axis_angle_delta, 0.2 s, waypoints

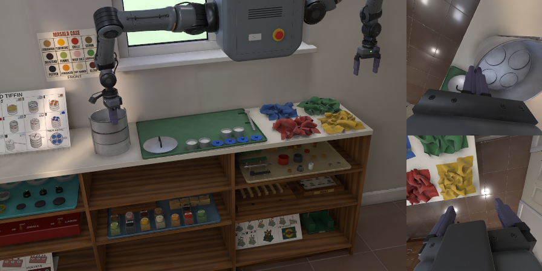R 166 -627 1125, 0 0 -100, 0 -100 0, 94. L 182 619 1021, 1 1 -100, 95 30 1, 4. Base. Camera -1623 566 1822, 87 -17 -45, -22 -98 -4

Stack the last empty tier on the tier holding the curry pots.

right position: 0.0 0.0 0.0
left position: 0.9 0.3 -0.3; rotation: 0.43 -0.90 -0.11 0.3; gripper: 0.0
base: 0.0 0.0 0.0
